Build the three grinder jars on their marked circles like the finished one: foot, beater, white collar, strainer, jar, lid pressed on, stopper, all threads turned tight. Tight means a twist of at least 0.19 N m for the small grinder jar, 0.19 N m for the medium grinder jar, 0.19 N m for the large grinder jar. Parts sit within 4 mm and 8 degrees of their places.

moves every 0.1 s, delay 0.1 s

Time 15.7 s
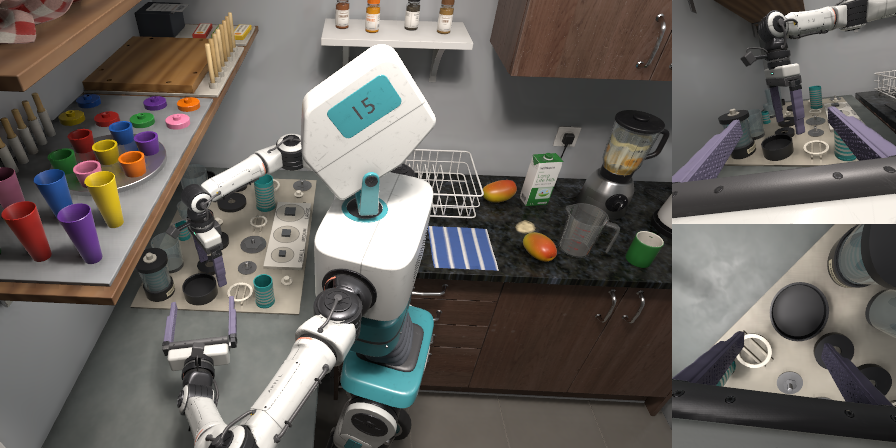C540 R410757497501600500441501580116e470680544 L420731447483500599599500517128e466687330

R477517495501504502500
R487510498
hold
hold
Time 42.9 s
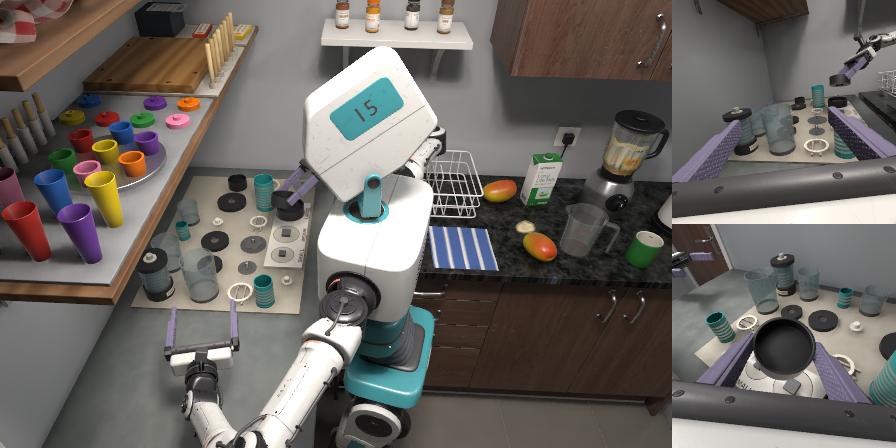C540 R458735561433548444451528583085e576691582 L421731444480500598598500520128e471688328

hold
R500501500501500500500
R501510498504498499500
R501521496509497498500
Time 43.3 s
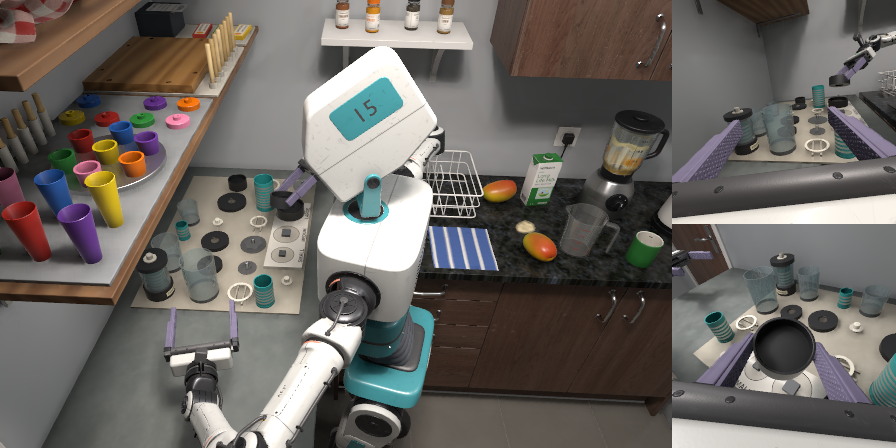C540 R457736561433549444451527583085e575691582 L421731444480500598598500520128e471688328

R501528496512496497500
R502532497513496497500
R501533500513496498500
R501532501513495499500
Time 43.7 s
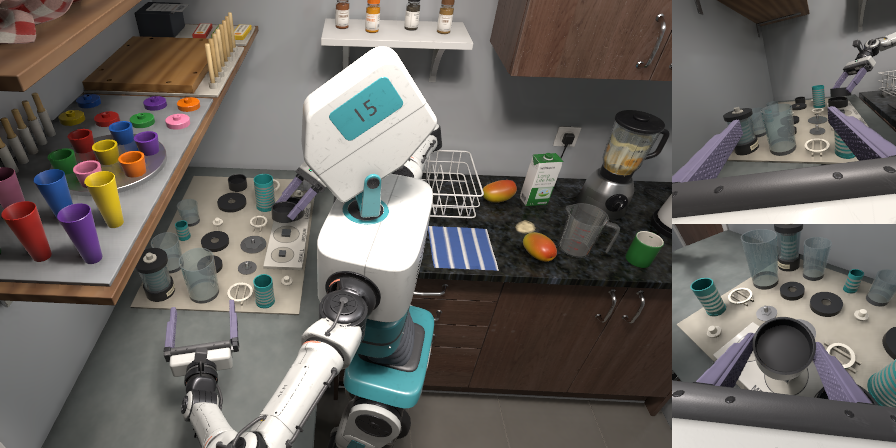C540 R458749559438561451446513583085e573689584 L421731444480500598598500520128e471688328

R501528501512496499500
R501523501509497499500
R501515501505499500500
R500508501
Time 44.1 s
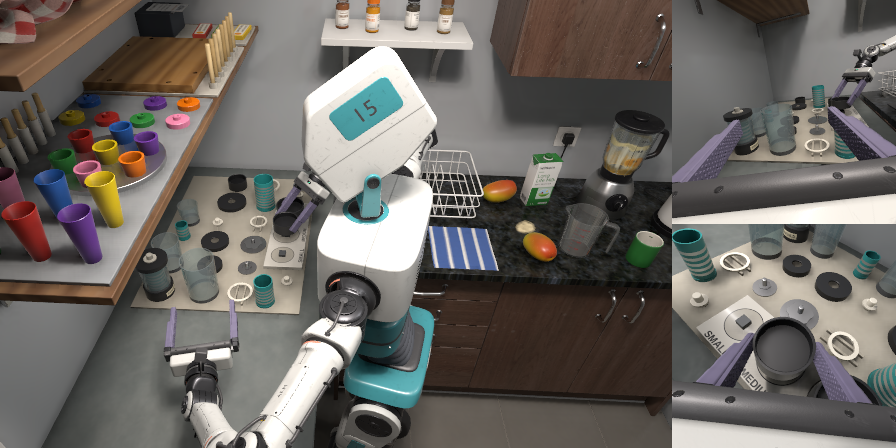C540 R458761560442569457442501581085e569688585 L421731444480500598598500520128e471688328

R500503500500500500500
R500501500
hold
hold
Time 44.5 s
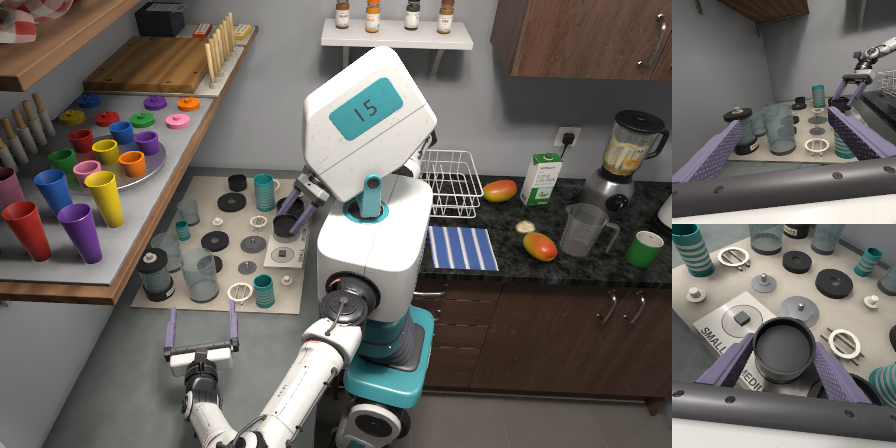C540 R458762560441569458442500581085e568688586 L421731444480500598598500520128e471688328

R500503500
R500507500
R500510500
R500511501
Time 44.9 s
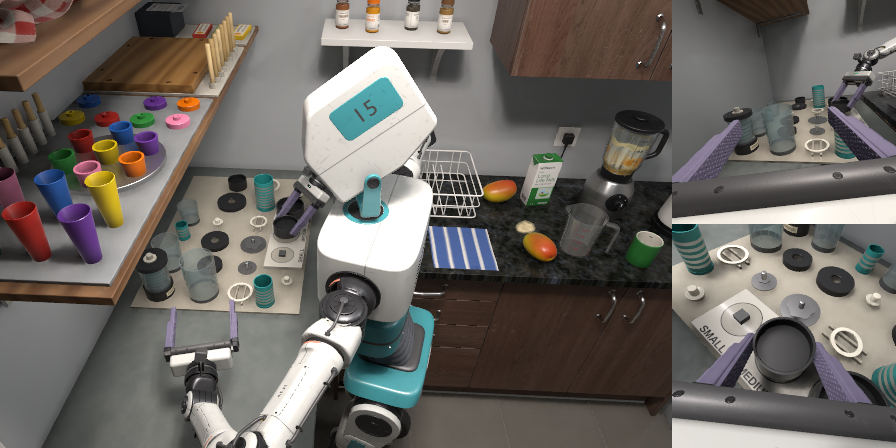C540 R458764560441569458442501581085e567688586 L421731444480500598598500520128e471688328

R500509501
R500506500
R500503500
hold
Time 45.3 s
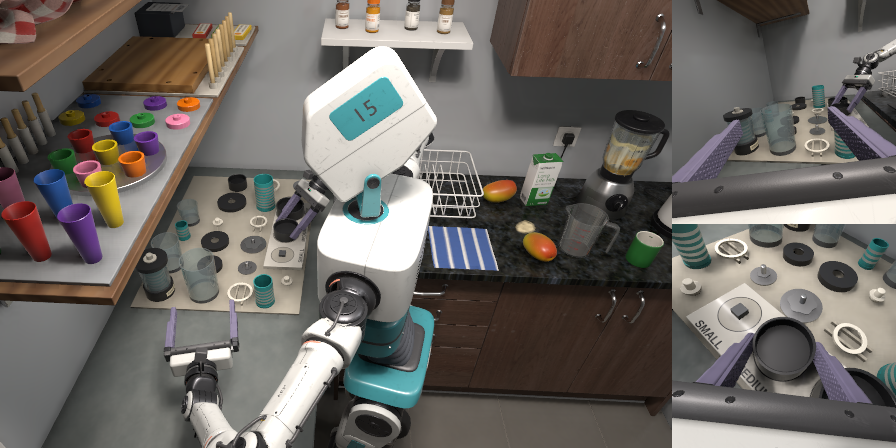C540 R458768560441569458442500581085e565688587 L421731444480500598598500520128e471688328

hold
R500501500500500500510
R500500500500500500509
hold
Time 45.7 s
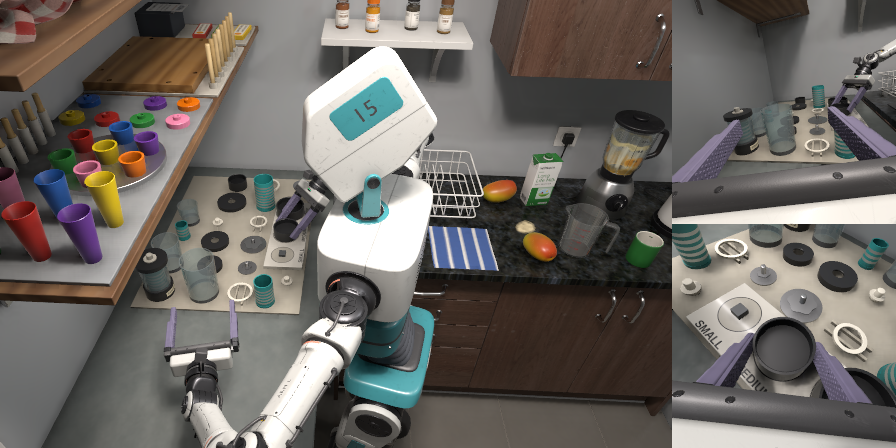C540 R458768560441569458442500581085e565688587 L421731444480500598598500520128e471688328

hold
hold
hold
hold
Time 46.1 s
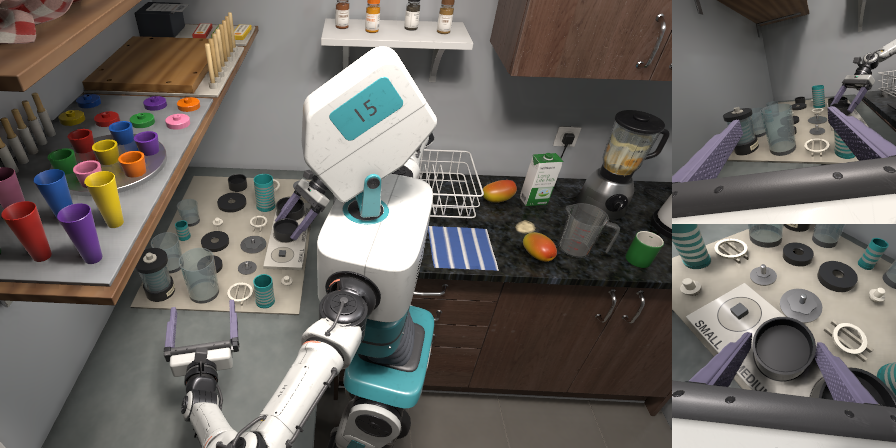C540 R458768560441569458442500581094e565688587 L421731444480500598598500520128e471688328

hold
R500486499
R500470500500501500500
R497459505501504499500
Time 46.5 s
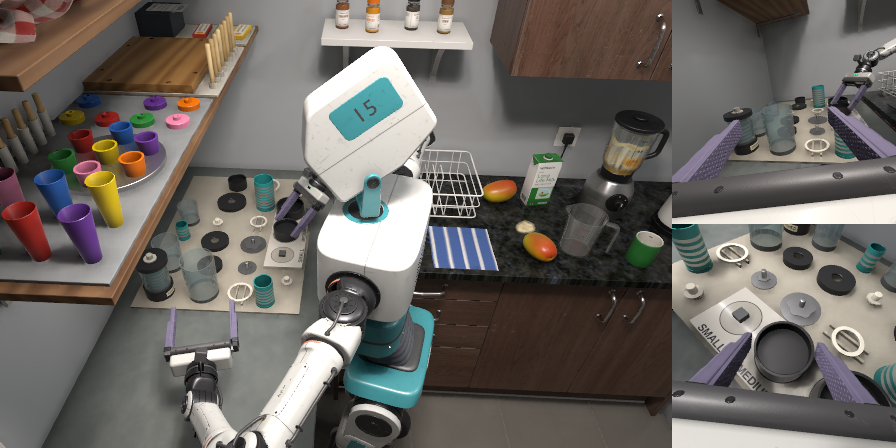C540 R458763560441569458442500581094e566688586 L421731444480500598598500520128e471688328

R493454510501507498494
R485457519501511498500
R479464529501513498500
R473474536501514498500
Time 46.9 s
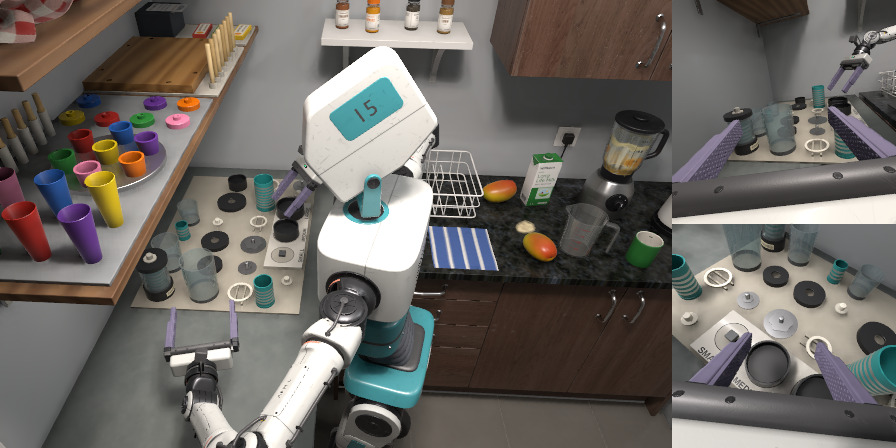C540 R454744566438571467453500588088e571687585 L421731444480500598598500520128e471688328

R470483541501516498500
R468491544501517497500
R468497545501518497500
R468502545501518497500
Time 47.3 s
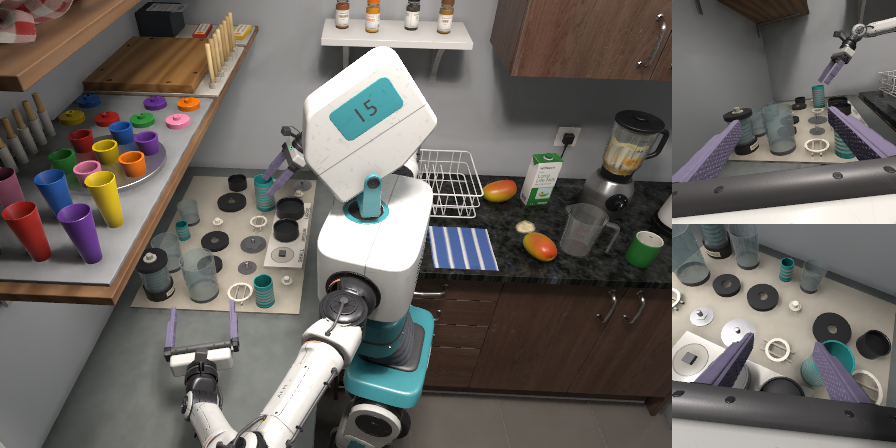C540 R440737585435574483476501597088e560685588 L421731444480500598598500520128e471688328

R469505545501517497500e465493506 Le500500499
R470507545501517497500
R470509545501518497500
R470513544501518497500
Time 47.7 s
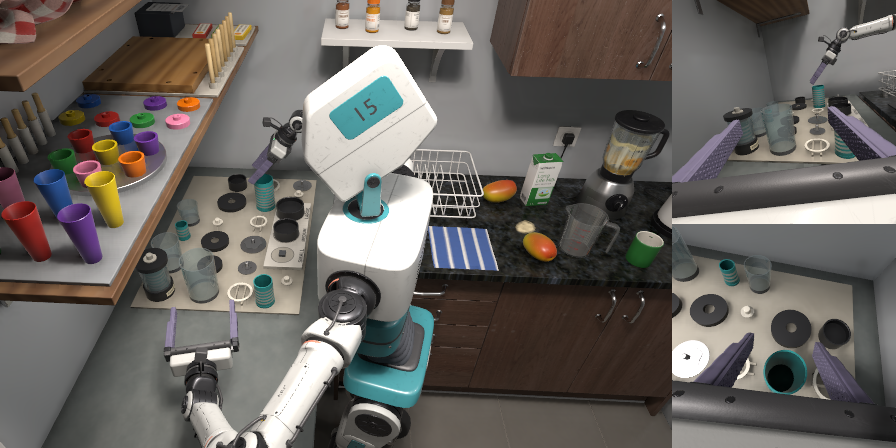C540 R426739604437578501502501600088e544683591 L421731444480500598598500520128e471688328

R470514544501517497500
R472517543500517497500e451498494
R473520541500517497500e448501490
R475525537500515497500e449507485
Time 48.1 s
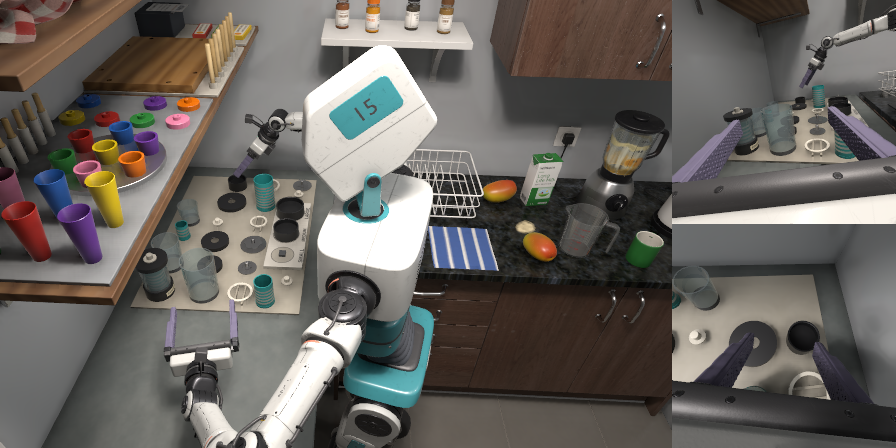C540 R412746623443581516528501596088e524682589 L421731444480500598598500520128e471688328

R480531532500513498500
R487530522501510499500
R494527512501507499500
R498516505
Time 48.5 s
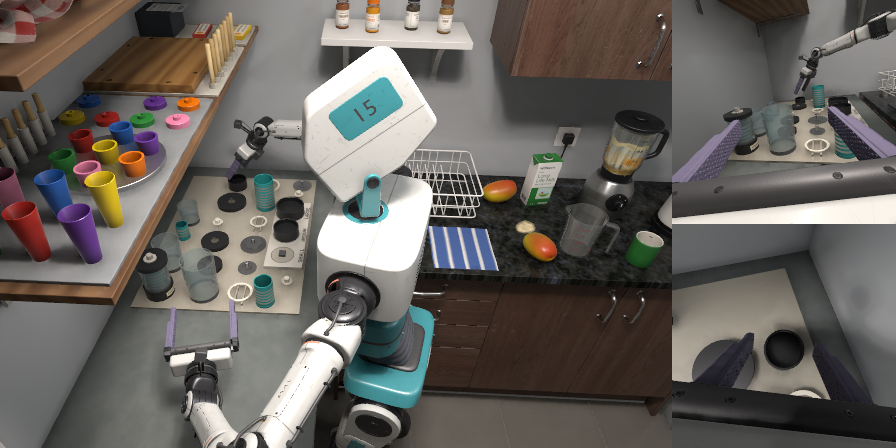C540 R404758634450583524545501590088e504687582 L421731444480500598598500520128e471688328

hold
R500501501
hold
hold
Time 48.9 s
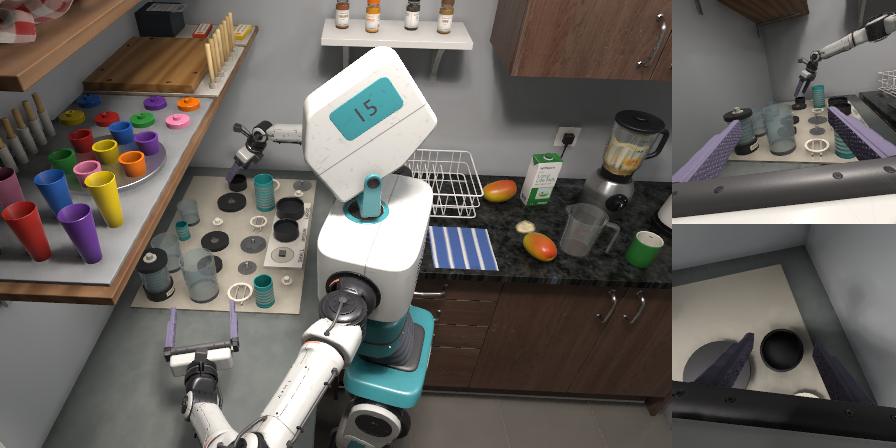C540 R404761635450583526546500589088e501690580 L421731444480500598598500520128e471688328

hold
hold
R499509500500499500500
R497517501500498500500
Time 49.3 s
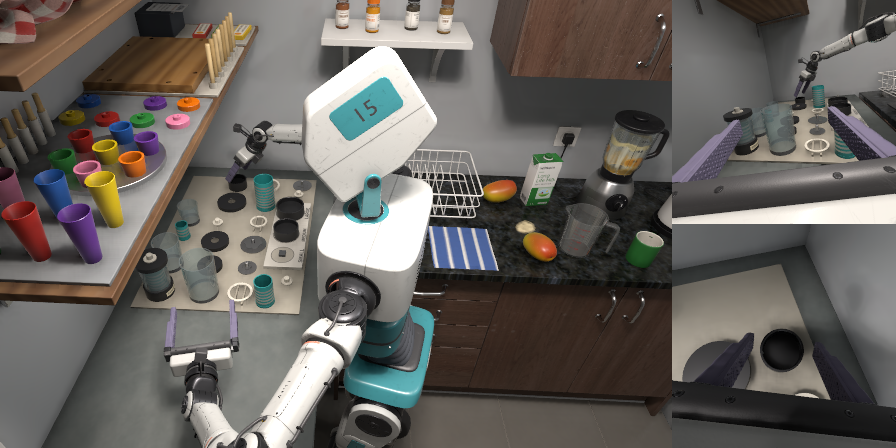C540 R404761635450583526546500589088e501690580 L421731444480500598598500520128e471688328

R497520501
R499518500
R500514500
R500510500500500500478
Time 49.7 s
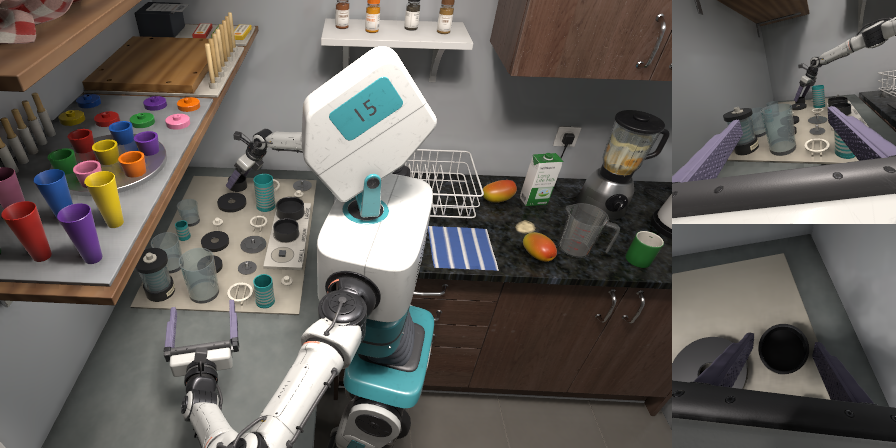C540 R403770635450583525544500590088e498695578 L421731444480500598598500520128e471688328

R500505500500501500500
R500501500500502500500
hold
hold
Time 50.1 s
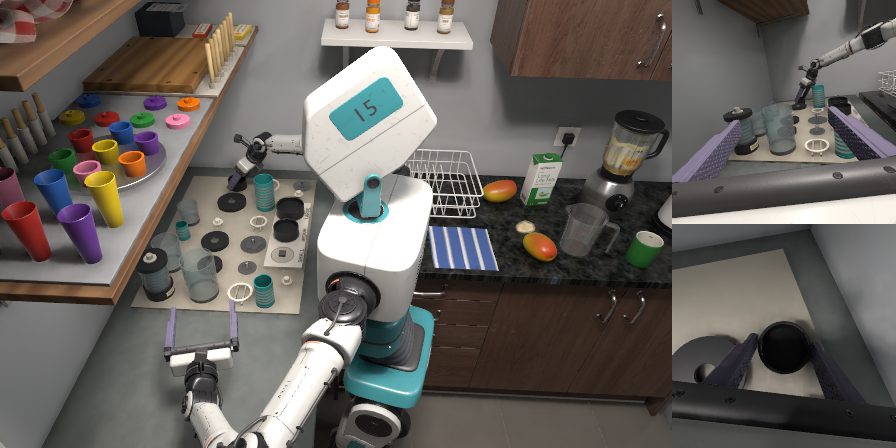C540 R403772635450583526546500589071e497696577 L421731444480500598598500520128e471688328

hold
hold
R500500500500500500494
hold
